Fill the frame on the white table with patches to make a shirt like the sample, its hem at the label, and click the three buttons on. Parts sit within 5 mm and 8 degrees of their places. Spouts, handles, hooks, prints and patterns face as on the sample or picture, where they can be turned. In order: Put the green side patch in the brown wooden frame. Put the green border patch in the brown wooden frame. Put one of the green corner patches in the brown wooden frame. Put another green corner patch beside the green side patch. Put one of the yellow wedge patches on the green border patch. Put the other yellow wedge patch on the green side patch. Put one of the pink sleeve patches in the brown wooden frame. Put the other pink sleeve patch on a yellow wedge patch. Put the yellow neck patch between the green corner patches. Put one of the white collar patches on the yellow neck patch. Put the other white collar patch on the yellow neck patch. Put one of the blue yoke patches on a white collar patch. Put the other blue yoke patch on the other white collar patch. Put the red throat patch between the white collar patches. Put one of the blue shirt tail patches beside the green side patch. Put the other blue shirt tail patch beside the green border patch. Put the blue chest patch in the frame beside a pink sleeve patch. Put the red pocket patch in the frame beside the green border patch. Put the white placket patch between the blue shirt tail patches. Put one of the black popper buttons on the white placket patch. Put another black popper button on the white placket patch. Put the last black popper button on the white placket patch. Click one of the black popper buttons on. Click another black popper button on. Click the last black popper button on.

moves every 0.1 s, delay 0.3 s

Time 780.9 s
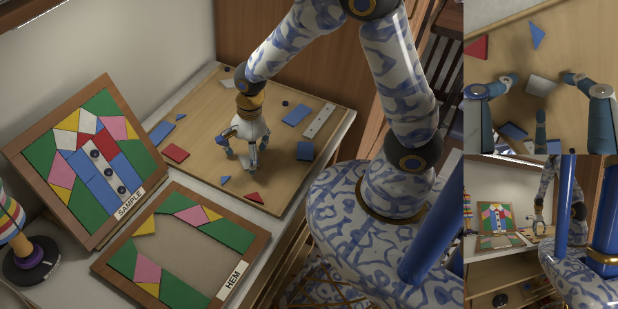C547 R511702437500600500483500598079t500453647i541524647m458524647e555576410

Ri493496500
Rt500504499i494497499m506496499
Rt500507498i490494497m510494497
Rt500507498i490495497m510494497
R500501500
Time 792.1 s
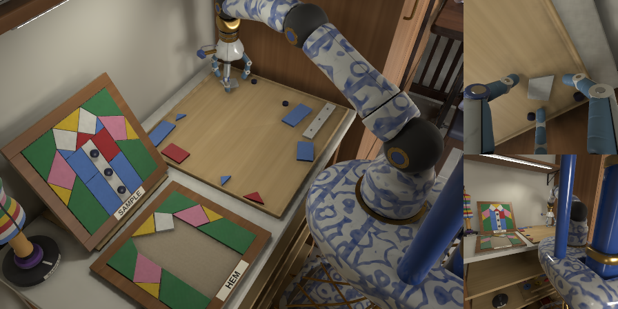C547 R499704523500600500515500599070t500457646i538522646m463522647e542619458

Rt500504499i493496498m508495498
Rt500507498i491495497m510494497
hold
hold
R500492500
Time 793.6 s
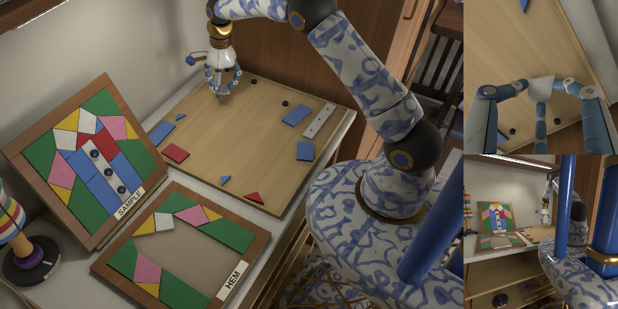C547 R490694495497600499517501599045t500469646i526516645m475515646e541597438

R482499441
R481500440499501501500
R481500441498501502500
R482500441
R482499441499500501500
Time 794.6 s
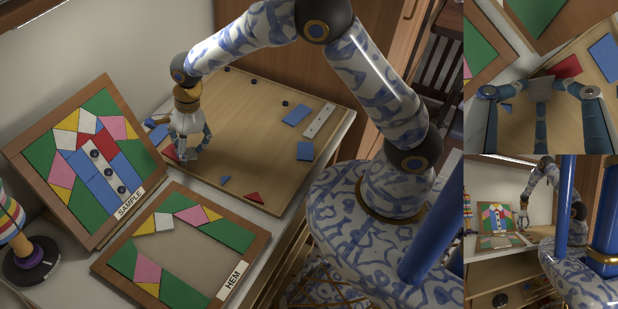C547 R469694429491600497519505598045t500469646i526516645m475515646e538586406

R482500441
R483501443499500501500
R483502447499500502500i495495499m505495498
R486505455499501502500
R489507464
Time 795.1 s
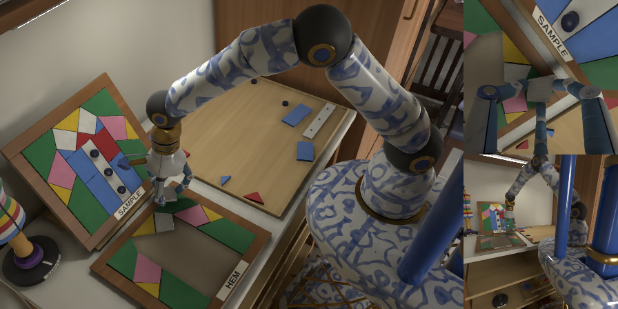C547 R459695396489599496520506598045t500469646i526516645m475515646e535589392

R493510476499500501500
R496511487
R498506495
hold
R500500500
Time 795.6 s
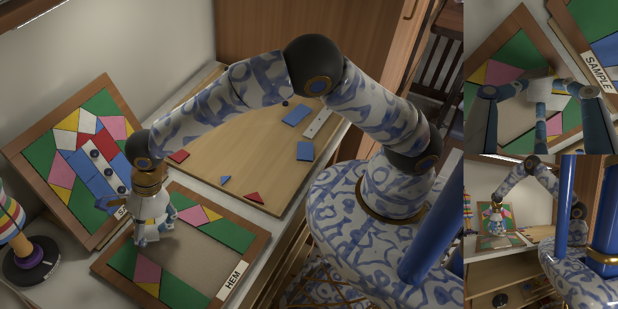C547 R453699376487599495521507598045t500469646i526515646m475514646e531594384

hold
hold
R501503500
R501507500500500501500
R501507500
R501504500
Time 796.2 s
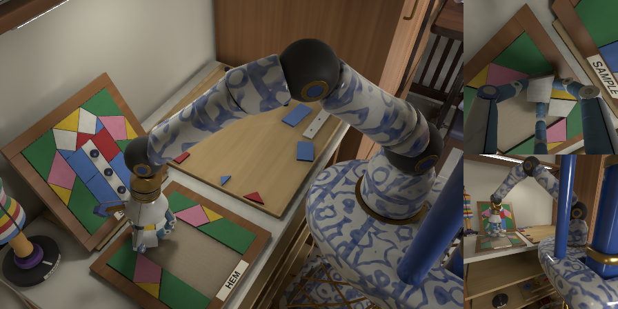C547 R453700375486599495521508598045t500469646i526515646m475514646e530595383

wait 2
Rt500504499i495497499m504497499
Rt500501500i498499500m501499500
Rt500499500i501500500m499500500
Rt500499500i501501500m499501500
Rt500498500i502501500m498501500
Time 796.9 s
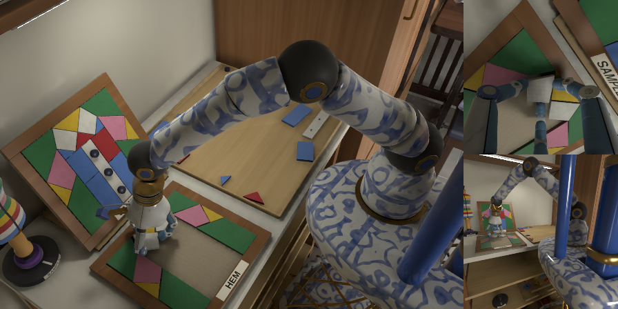C547 R453702375485599495520508598046t500468646i526515646m474515646e530595383

Rt500498500i503501500m498501500
Ri503501500m498501500
hold
R499500500i502501500
R495500500t500501500i501501500
R492500500
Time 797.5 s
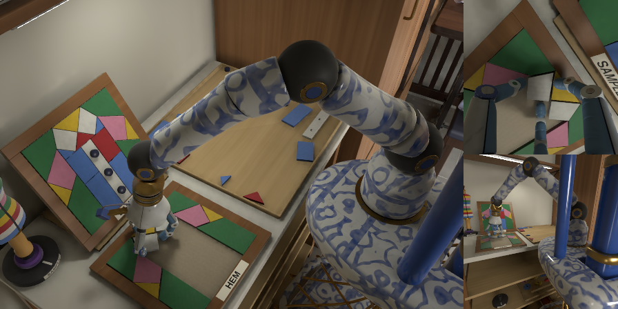C547 R453702375486599495521508598052t500465646i530516646m471516646e530595383

R493500501t500500499m499501500
R496500501t500499500
R498500500m499501500
R499499500
R501497500501500499500
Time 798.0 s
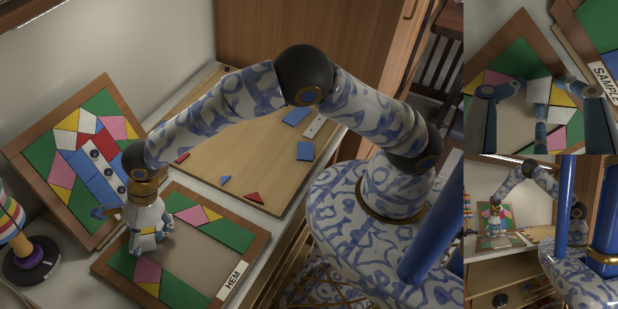C547 R450702375486599495521508598053t500465646i530517646m470517646e528597383

R503494500501500497500
R502492499501500495500
R500493500502500495500
R500496500501500496500i501501500m499500500
hold
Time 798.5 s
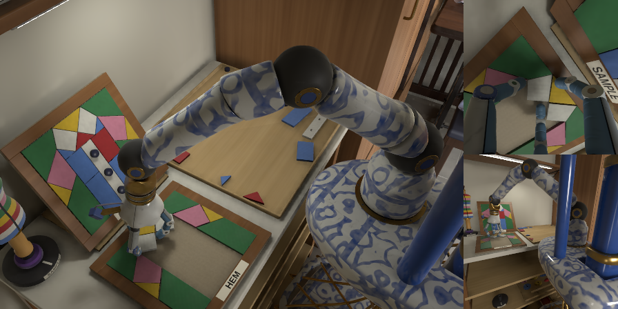C547 R451700375490599496521506598055t500464646i530517646m469518646e528598383

R500500501500500500500
hold
R501498501t500502500i498499500m502499500
R505494504501498500500i497498500m503499500
R510490510501494500500t500502500
R519489520501489499500i499500500m501500500
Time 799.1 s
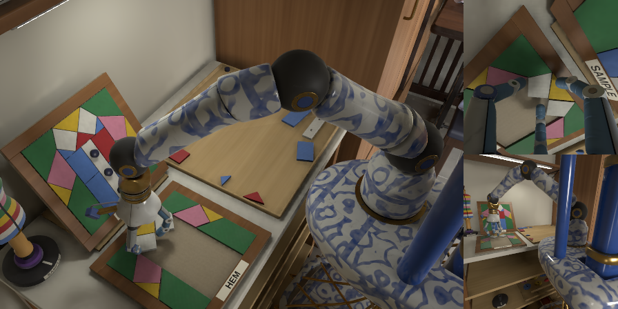C547 R451699375493600497521504598056t500464646i531518646m469518646e527598382

R528491530501485498500
R536494539501480498500
R542498544502477498500
R544499546502476498500
R543500546502476498500
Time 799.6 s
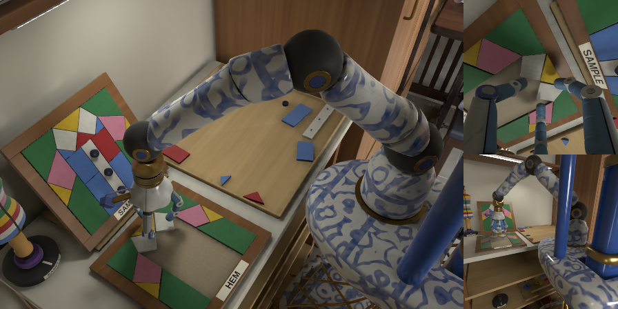C547 R461695386494600498502502600051t500467646i529517646m471517646e536588390

R542501545501476497500
R540503542501478497500
R534506536501481498500
R527510528501485498500
R517512518501490498500
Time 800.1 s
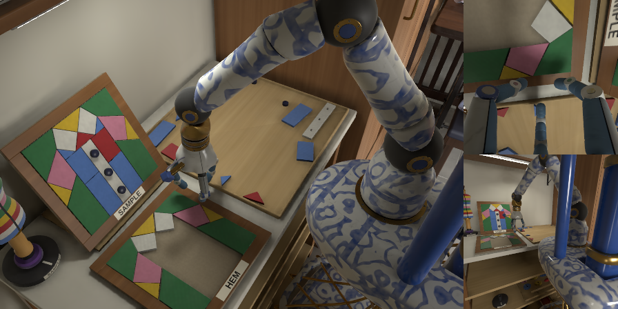C547 R484695411498600499458500591051t500467646i529517646m471517646e548579403

R510512510501495499500
R504508505
hold
R500500500500500500500
hold
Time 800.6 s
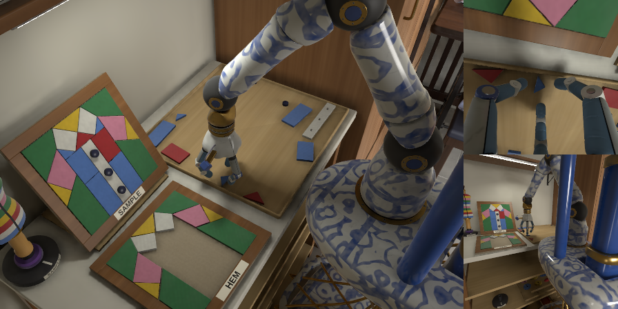C547 R495700422499600500440500580051t500467646i529517646m471517646e550578408

R500499500
hold
hold
R500506500t500505500i496497500m504498500
R500512500500499499500t500511500i491495500m509495500
R500510500t500511500i491494500m509494500
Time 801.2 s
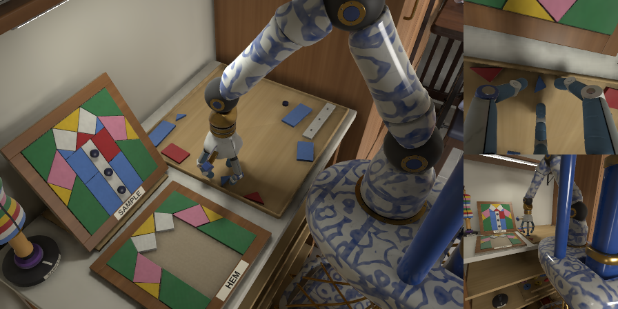C547 R495700422499600500440500580051t500467646i529517646m471517646e550578408

R501506500t500511500i490494500m510494500
R501503500t500511500i490494500m510494500
Rt500507500
Rt500503498i496498498m504498498
Rt500506497i492495496m508495496
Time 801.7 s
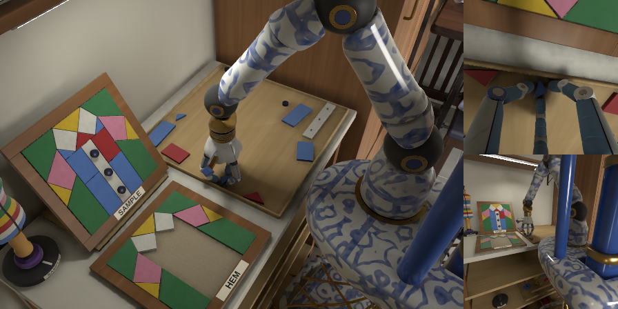C547 R495705422500600500439500579023t500482646i517510646m483510646e547580409

Ri493496496m507496496
hold
R500498500i495496498m505497498
R500492500
R499485499500499501500
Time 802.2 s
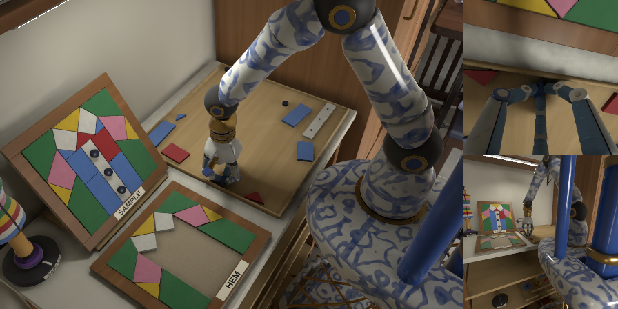C547 R495705422500600500439500579013t500485646i513508645m488507645e547580409

R496480494500492501500
R492480488500484500500
R486485481501476500500
R482491475501469501500
R480496473501466501500
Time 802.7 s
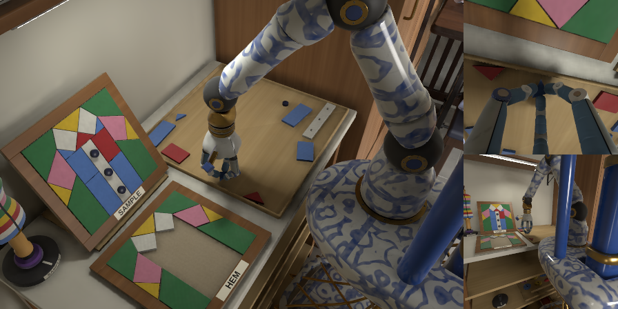C547 R493697420499600500430500571013t500485646i513508646m487507645e551577407

R480498473501466501500i496495497
R480499472501466501500
R480500473502466501500
R480501473502466501500
R480500472502465500500
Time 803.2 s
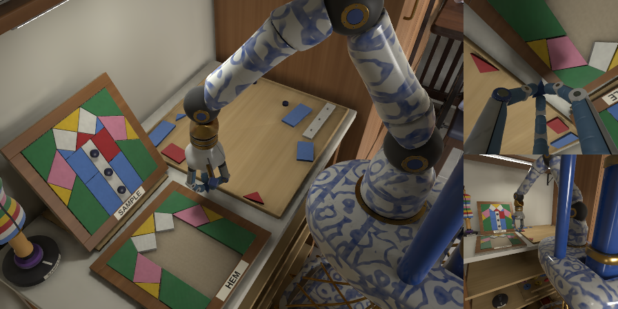C547 R483694405497600502401497516013t500485646i513507646m488507645e547579405

R480499473502466500500
R481500473502466501500i495495497m504496498
R481501473502466501500
R480500473502466500500
R480500473503466500500
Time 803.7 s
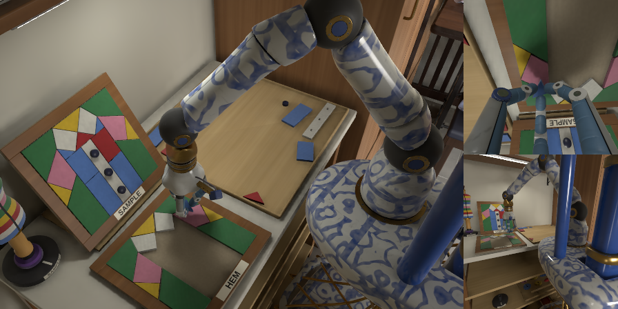C547 R472694390495600503413497451013t500485646i513507645m488507645e540585403

R481501473503466500500
R482503474503467500500
R482505476503469500500
R485507480502474500500
R488508484502480501500
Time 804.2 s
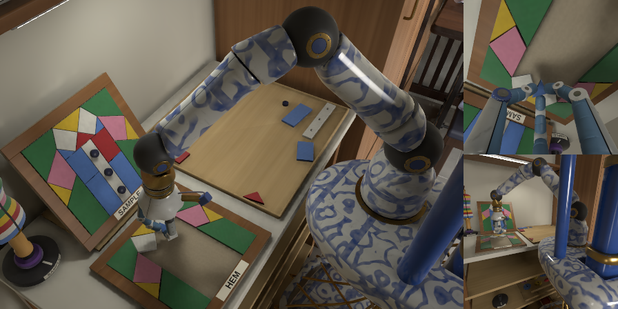C547 R461695375493600505460502408013t500485646i513507645m487507646e531593400

R492509488501486501500
R495510492501491500500
Rt500506497i496494497
R500502500500499501500
hold
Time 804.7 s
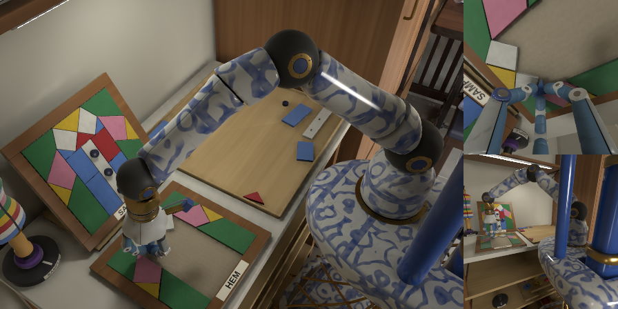C547 R455700367491599506494505400013t500485646i513507645m487507646e525600397

hold
R499501501499500499500
R499503501
R500503501499500499500
R500502500
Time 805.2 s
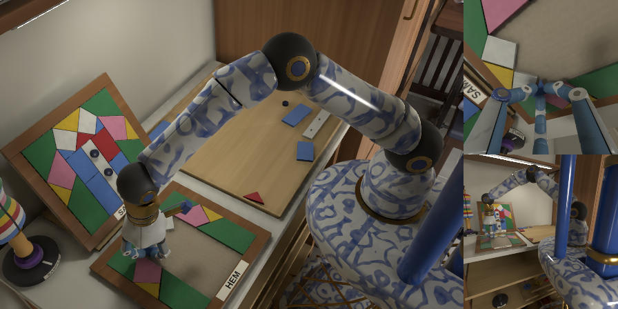C547 R455700367491599505495505400013t500485646i513507645m488507646e524600398

hold
hold
Rm503496498
hold
Rt500505498i497496498m502497498
Rt500502499i499499499m501499499
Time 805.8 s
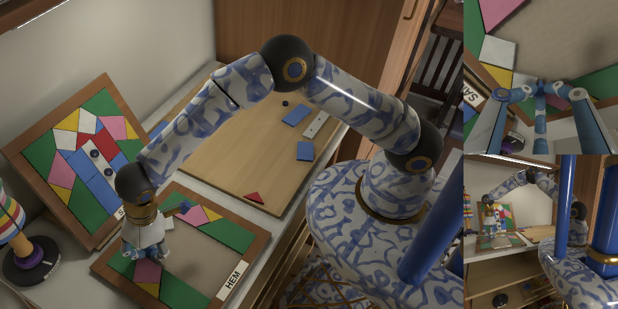C547 R454702367492600504495504400013t500485646i513507645m487507646e524601398

Rt500499500i501500500m500501500
Rt500499500i501501500m499501500
Rt500498500i502501500m498501500
hold
R500500501
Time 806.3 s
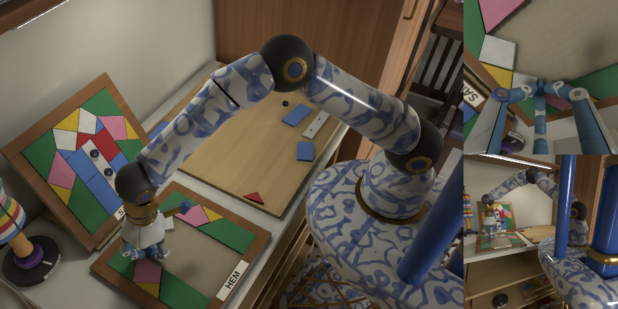C547 R454702367492600504495504400015t500484646i514507646m487507646e524601398

R497500502t500499500m498501500
R493500504t500498500i501501501m498501501
R493500503m498502501
R496500502i501501501
R498499501
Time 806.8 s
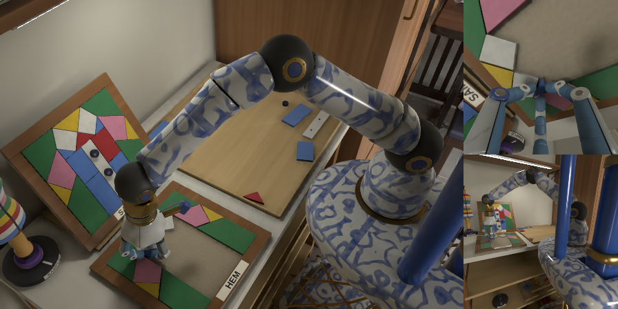C547 R453702368492600504495504400020t500482646i516508646m485508646e523602398

Ri501501500
R501497499
R503495499499499499500
R503493499498499497500
R501493500498500497500
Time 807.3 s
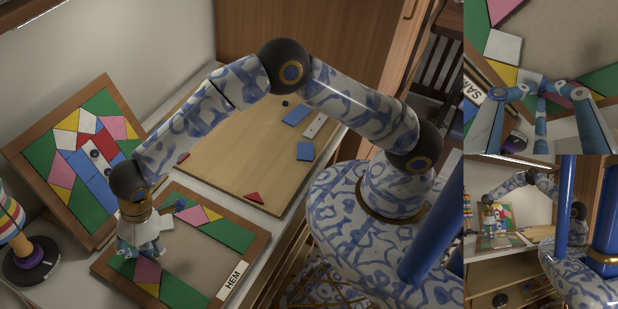C547 R452701368492600504495504400023t500480646i517509646m483510646e523603398

R500496500499500498500
hold
hold
R502495506500501500500t500496500i503502500m497502500
R505490514500502500500t500491500i508505500m492505500
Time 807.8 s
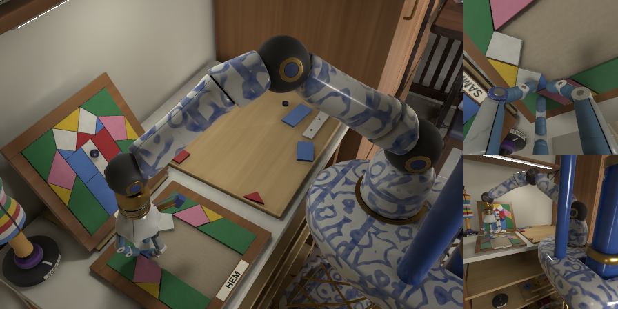C547 R453699368496600502496502400023t500480646i517510646m483510646e522603400

R510490526499502500500t500487500i511507500m489506500
R514492539499503499500
R517495550500504499500i505503500m494503500
R518498556500505499500
R518499559499505499500
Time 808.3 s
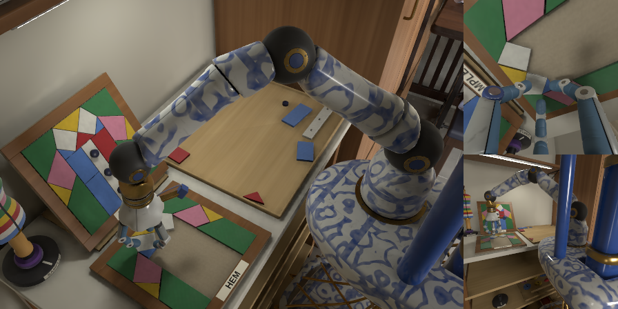C547 R456695376496600501494501400042t500470646i525515646m475514646e527597406

R517499560499505499500
R516500561500505499500
R514500561500505499500
R512500562500505499500
R510500562500505499500
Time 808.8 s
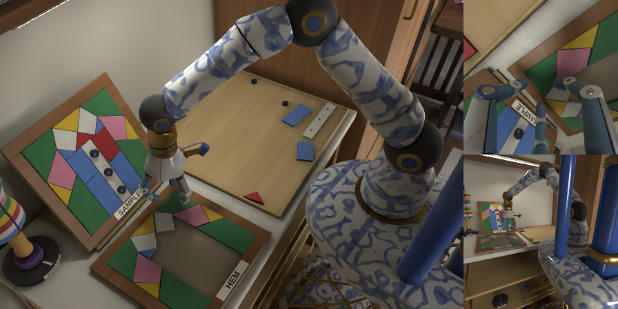C547 R465694408497600500484500401050t500467646i528517646m471517646e538591421

R507500562500506499500
R504500562500506499500
R500500562500505499500
R496500562500505499500
R490501560501505500500
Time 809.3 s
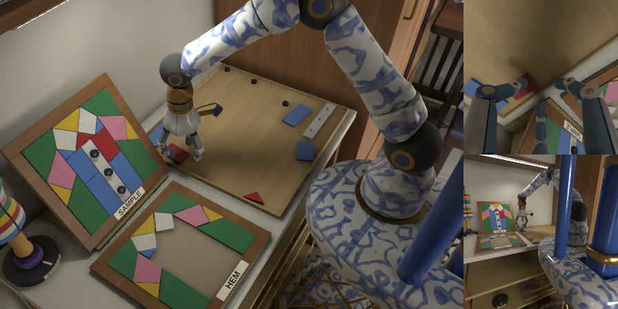C547 R470694443498600500474499403050t500467646i528517646m471517646e543594435

R486503554501504500500
R483506544501503500500
R483510534501503500500
R487513521
R492512510501501500500
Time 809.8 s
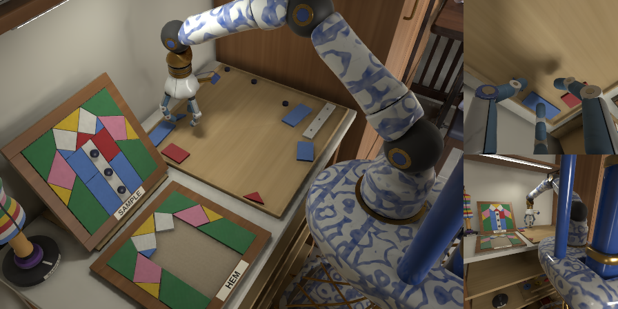C547 R466695475499600499466499406050t500467646i528517646m471517646e537610447

R496507504
hold
hold
hold
hold
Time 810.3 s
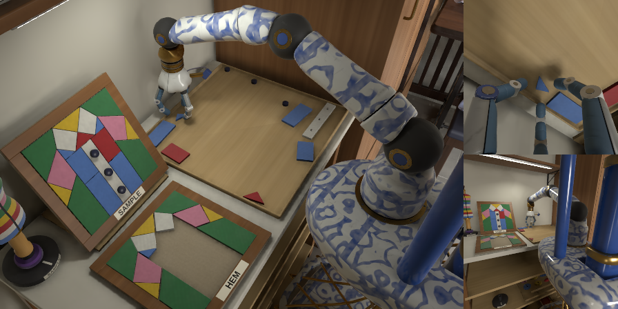C547 R461701484500600500464500407050t500467646i528517646m471517646e533620449

R500506500500501501500t500502500i498499500m502499500
R500512499t500507500i493496500m507496500
R500511499t500511500i490494500m510494500
R500506500t500511500i490494500m510494500
R500502500t500511500i490494500m510494500
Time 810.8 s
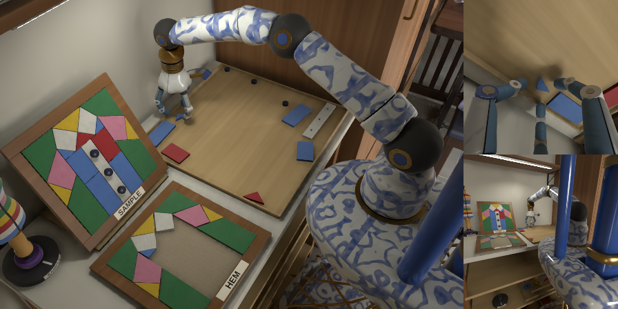C547 R461702483499600500463499407048t500468646i528516646m472516646e533620449

R500501500t500511500i490494500m510494500
Rt500501500i497498499m503498499
Rt500505498i493496496m508496496
Rt500506497i492495495m509495495
hold
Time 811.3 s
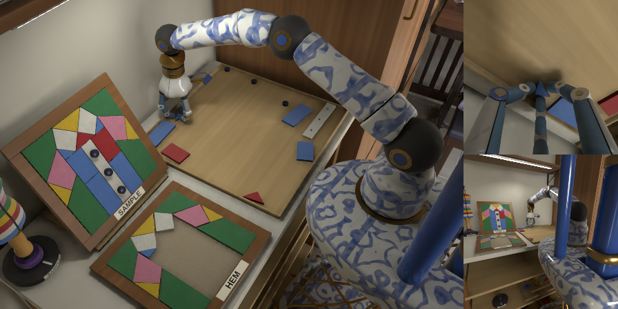C547 R461705483499600500463499407016t500485646i514508647m486508647e533621449

R500499500t500505498i492496497m507496497
R500492500
R500483497500502500500
R503478486500509501500
R506478472501517502500
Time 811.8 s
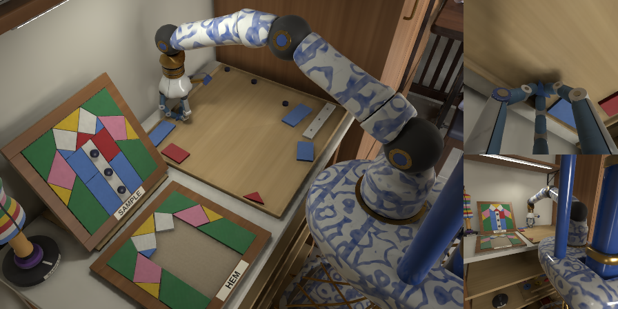C547 R461704483499600500463499407013t500485646i513507646m488507646e533620449

R509484457502526502500
R510491445502533503500
R510496441501536504500
R510499440501537505500
R509500440500537505500
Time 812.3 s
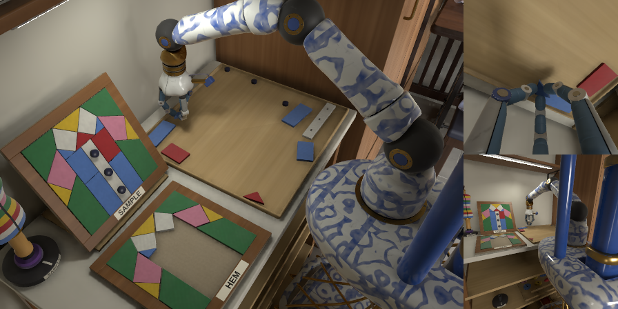C547 R464695468496600503436500423013t500485646i512507646m487507646e538600439

R507499440500537505500
R505499441500537506500
R504500440499536506500
R503500440498536507500m508498496
R502500440498536507500
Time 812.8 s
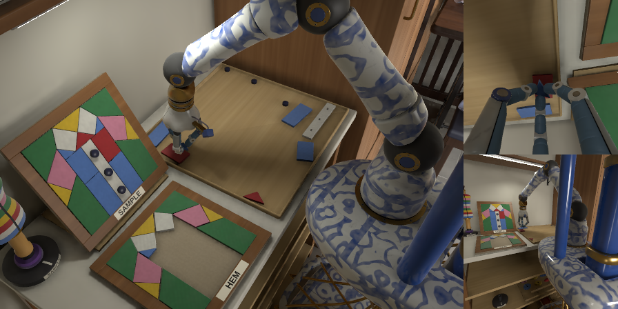C547 R468694435490599510402492483013t500485646i512507646m487506646e541586415

R501500442498535507500
R500502446498533508500
R500505453498528507500
R499508462498522506500
R499510474499516504500i491496496m506497497
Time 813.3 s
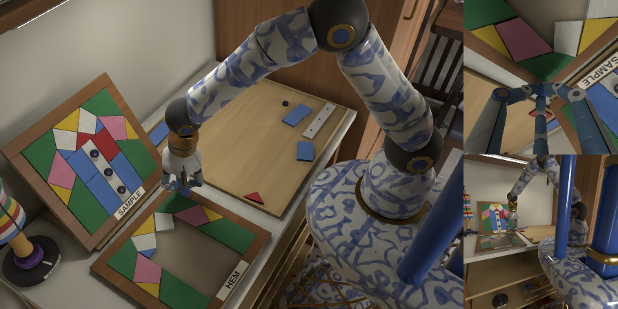C547 R469694403485598515415479548013t500485646i513507646m488507645e543582393

R500511486499509502500
R500507494500504501500
R500502499500501501500
hold
hold
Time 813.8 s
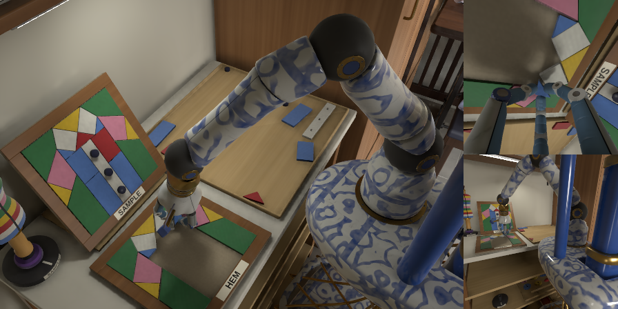C547 R469699387483597518436475572013t500485646i513507646m488507645e541585383

R500503500
R501507499500499499500
R501507500
R500504500
hold
